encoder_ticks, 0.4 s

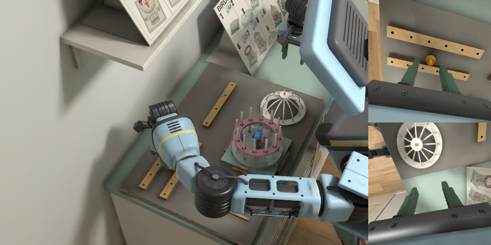R joints 134 58 -89 124 103 -96 -24, 415 -252 979, 0 0 -100, 100 1 0, 52. L joints 125 32 -100 74 96 -84 42, 619 225 881, 0 0 -100, 1 -100 0, 44. Torso joints 365. Base. Camera 41 997 2196, 35 -53 -77, -87 -49 -6
3574,2710,1035,3455,3224,951,1776,52,3472,2411,908,2884,3145,1088,2521,44,365,0,0,2048

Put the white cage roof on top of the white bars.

3569,2625,1042,3466,3230,968,1870,52,3443,2403,883,2881,3134,1134,2520,44,364,0,0,2048
